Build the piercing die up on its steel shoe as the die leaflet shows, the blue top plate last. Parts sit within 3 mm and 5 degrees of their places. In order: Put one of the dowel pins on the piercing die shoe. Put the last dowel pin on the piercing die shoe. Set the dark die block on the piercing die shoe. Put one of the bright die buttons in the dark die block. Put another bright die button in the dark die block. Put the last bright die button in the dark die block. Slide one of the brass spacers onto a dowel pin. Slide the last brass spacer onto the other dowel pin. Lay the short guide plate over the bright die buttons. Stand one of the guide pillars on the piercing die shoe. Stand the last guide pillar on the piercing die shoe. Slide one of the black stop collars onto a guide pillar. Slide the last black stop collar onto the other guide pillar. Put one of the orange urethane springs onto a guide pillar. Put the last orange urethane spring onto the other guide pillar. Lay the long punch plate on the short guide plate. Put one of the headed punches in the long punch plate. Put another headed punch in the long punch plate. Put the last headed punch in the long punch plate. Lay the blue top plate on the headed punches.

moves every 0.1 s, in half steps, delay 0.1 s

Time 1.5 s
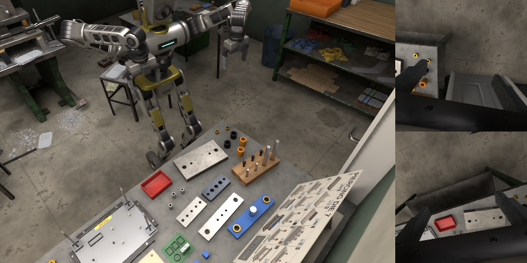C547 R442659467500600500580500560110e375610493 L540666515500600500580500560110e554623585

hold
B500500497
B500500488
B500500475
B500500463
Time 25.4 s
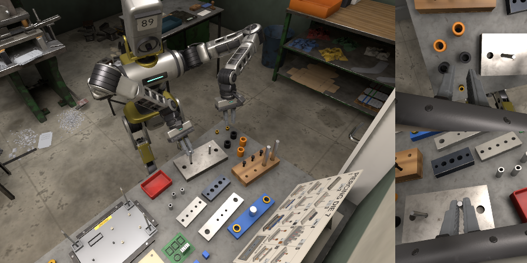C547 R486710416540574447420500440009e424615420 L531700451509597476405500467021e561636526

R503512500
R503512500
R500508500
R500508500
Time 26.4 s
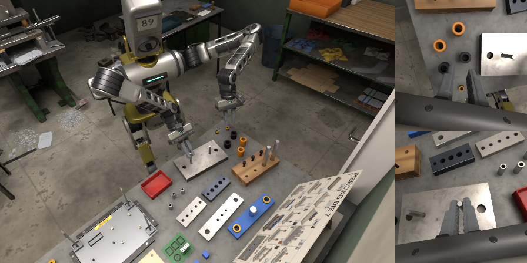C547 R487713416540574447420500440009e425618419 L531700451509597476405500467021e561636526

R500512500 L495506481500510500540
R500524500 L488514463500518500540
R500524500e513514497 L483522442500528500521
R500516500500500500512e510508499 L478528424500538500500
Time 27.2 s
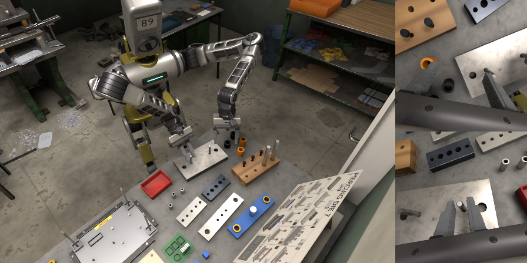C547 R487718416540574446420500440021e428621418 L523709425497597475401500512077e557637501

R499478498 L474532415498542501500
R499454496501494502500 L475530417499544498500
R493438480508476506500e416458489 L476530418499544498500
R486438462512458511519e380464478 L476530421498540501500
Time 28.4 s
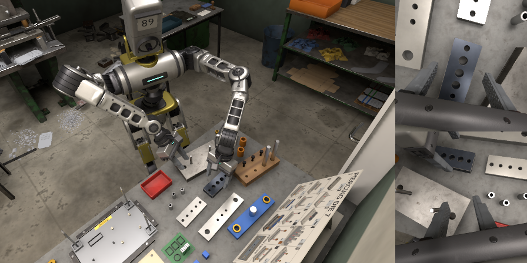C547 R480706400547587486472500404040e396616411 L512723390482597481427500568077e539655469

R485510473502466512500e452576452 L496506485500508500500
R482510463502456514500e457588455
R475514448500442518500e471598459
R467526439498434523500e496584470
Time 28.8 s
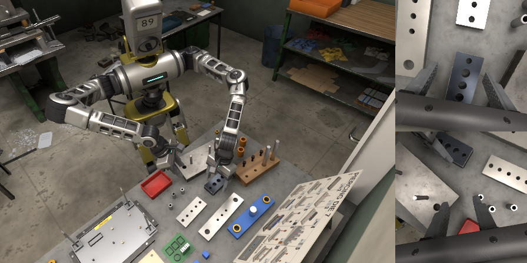C547 R476709391539592502505500400040e387635401 L512724388482597482430500571077e537656467

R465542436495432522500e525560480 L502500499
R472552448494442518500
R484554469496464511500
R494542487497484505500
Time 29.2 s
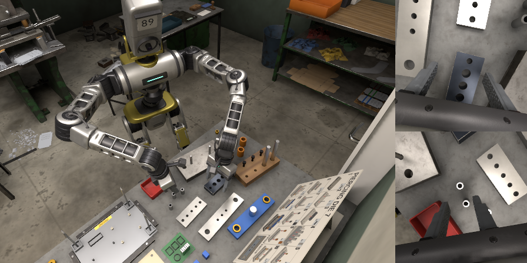C547 R470719381524596513544501410040e392646398 L512724388482597482429500571077e537656467

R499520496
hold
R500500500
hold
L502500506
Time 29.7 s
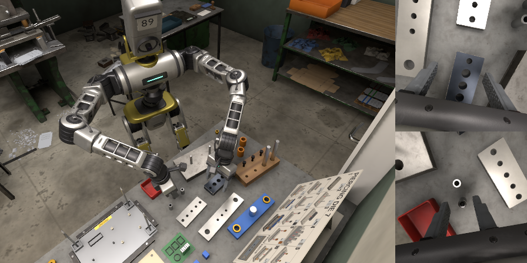C547 R470721380523597512546500411040e393647398 L512724388482597482429500571077e537656467

L508500519500502500500
L514500530500504500500
L517500533
L513500525500502500500
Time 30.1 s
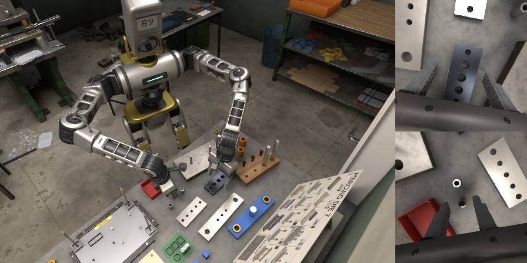C547 R470721380523597512546500411040e393647398 L514724393481597482431500572077e542655472

hold
L500500503
hold
hold
L500520500
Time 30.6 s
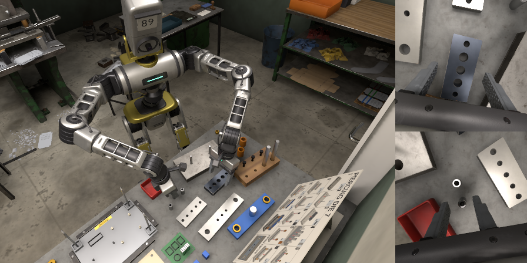C547 R470721380523597512546500411040e393647398 L515724395481597482431500572077e543654473

L500540500
L498538501
L500524500
L501512502
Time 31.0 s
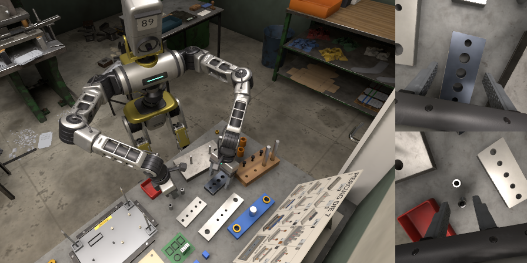C547 R470721380523597512546500411040e393647398 L515730395481597482431500573077e543658472

hold
L500500500
L500500500500500500464
hold
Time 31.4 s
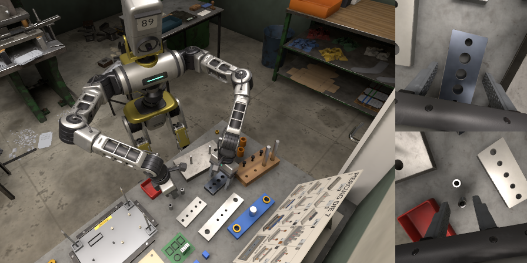C547 R470721380523597512546500411040e393647398 L515731395481597482431500572077e543658472

hold
hold
L500496500
L500480500
L498458501
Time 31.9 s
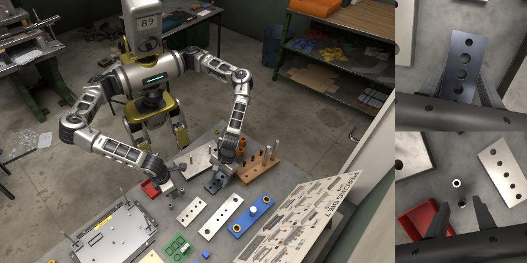C547 R470721380523597512546500411040e393647398 L515731395481597482431500573054e543658472

L492426509498502501500
L484406524498504501500e514446520
L471414543498508501500e518442531
L462434560500512500500
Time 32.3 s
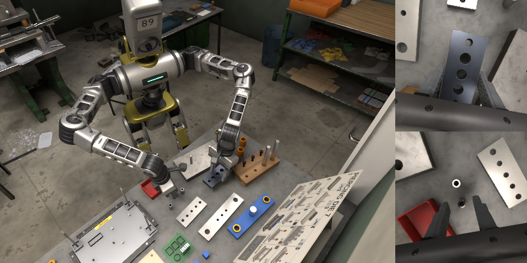C547 R470721380523597512546500411040e393647398 L513716399481597483433500574054e546648477

L454452572500514500500
L451460575500516500500
L450466578501516502500
L454474572500514503500
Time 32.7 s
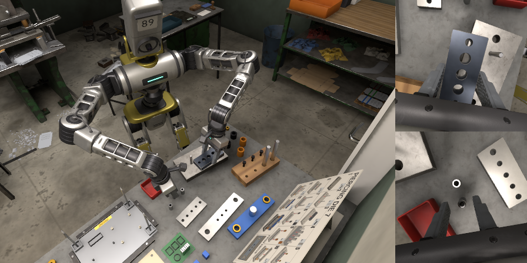C547 R470721380523597512546500411040e393647398 L503707415480597485441500581054e550642485

L469496550498510501500
L485516523500506500500
L495516507
hold
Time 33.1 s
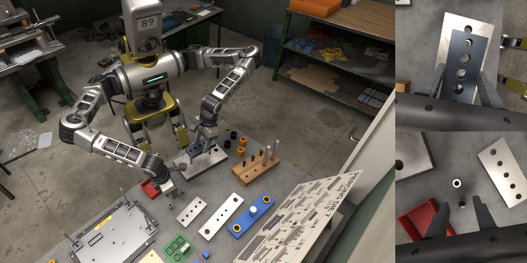C547 R470721380523597512546500411040e393647398 L497709424478597487447500585054e552642487

hold
L500494500
L500496500498500501500
L500502500
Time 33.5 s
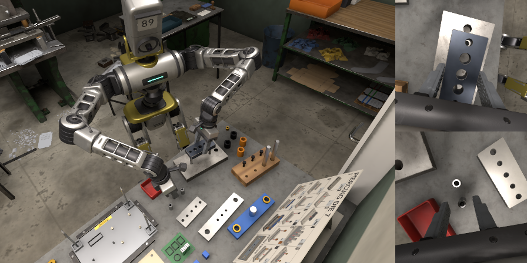C547 R470721380523597512546500411040e393647398 L497709423478597486447500585054e552642487

L500506500498500501500
L498506501498500501500
L498506501
L500506500e499498498
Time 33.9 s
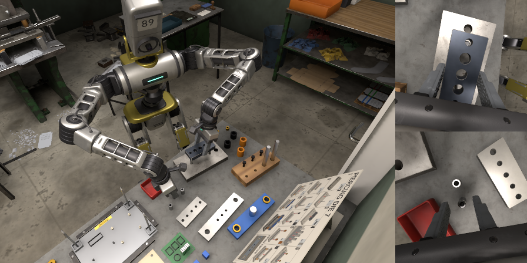C547 R470721380523597512546500411040e393647398 L497712423477596486447500585054e552644487

L500504500e499498498
hold
L500496503
hold
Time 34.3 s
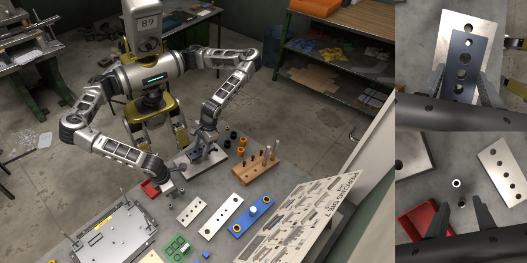C547 R470721380523597512546500411040e393647398 L497713423477596486447500585054e552644487

hold
R498516501 L500512500
R498530501 L500530500
R500528500 L500542500
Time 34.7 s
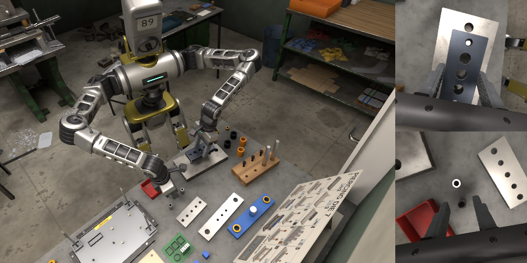C547 R470725380523597512546500411040e393649397 L497717424477596486447500585054e552645486

R500516500500500497467 L500540500
L498528501
R498502501500500500500 L498520501500500500511
L500508500
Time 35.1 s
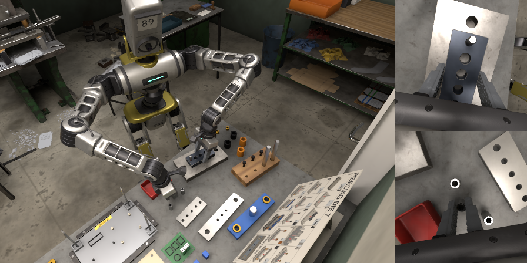C547 R470727380523596512546500411015e393650397 L497725423478596486447500585054e552649485

hold
hold
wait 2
R501496502 L501498502
R503474503 L501482502
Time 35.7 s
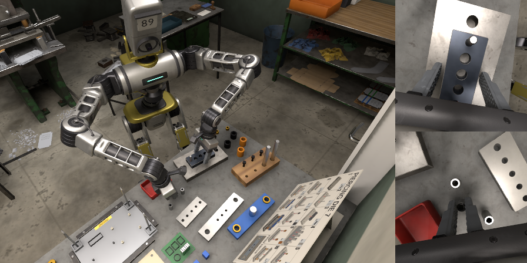C547 R470727380523597512546500411015e393650397 L497724423477596486447500585065e552649485

R506450510502500499500 L505460506500498500500e504474515
R521432532504500499500 L522442520500494500500e514466535
R536428556509500498500 L539434535500490500500e523470556
R550436576512500498500 L555446548500488500500e531480575
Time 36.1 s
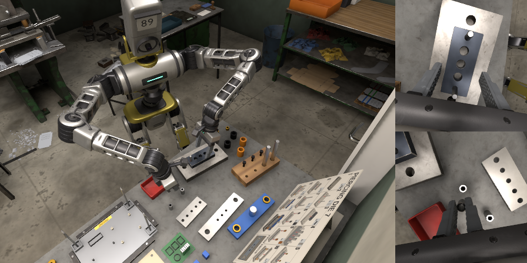C547 R474714387524596515545503411015e394644398 L501713428478596485443500582065e555643492

R553450586513500500500 L566460557500486500500e532488588
R557456590514500498500 L570468562501484502500e528498593
R557458590515500496500 L571470563503484500500e523504593
R557460590515500496500 L571472560502484499500e518508597
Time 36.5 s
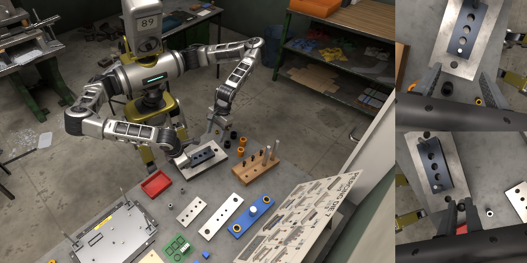C547 R486703406526593525545511412015e402639400 L516705440480596482434500575065e562642513

R556470589513500497500 L566474557502484499500e512514589
R549510574510500497500 L552480547502488499500e506512573
R537550557507500496500 L537486532500492500500
R520564530506500498500 L517494514
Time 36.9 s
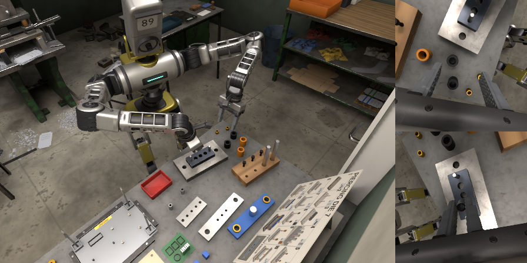C547 R497705422527591532546517413015e411640401 L528701451482596480427500569065e563645529

R506554510 L505498503502498499500
R499532498
hold
hold
